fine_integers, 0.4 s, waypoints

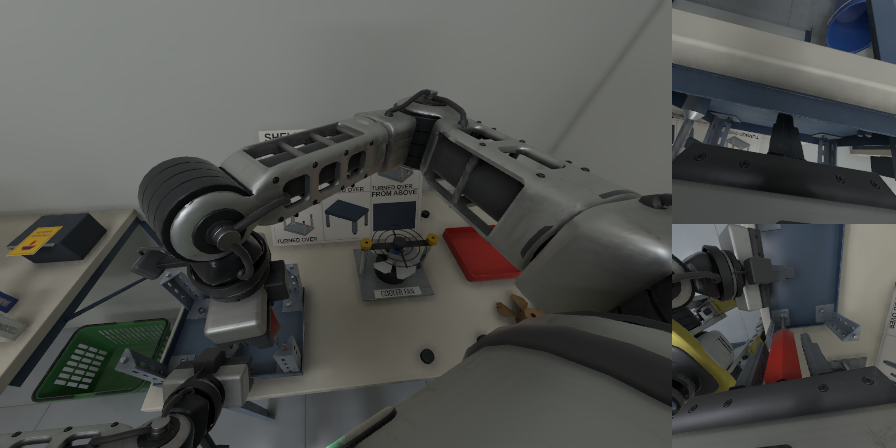R 266 1 179, 0 0 -100, 97 -26 0, 46. L 318 81 18, 67 -27 -70, 37 93 0, 0. Base. Head -26 46. Camera 112 -35 498, 63 -30 -72, -44 -90 0
26607,85,17934,-24903,-19130,-46,4612,31765,8149,1850,4446,23062,-1869,0,0,0,0,-4501,7984

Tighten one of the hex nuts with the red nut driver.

26560,76,17896,-14897,-27640,-41,4612,31767,8239,1458,4454,23157,-1827,0,0,-2,-2,-4525,7959
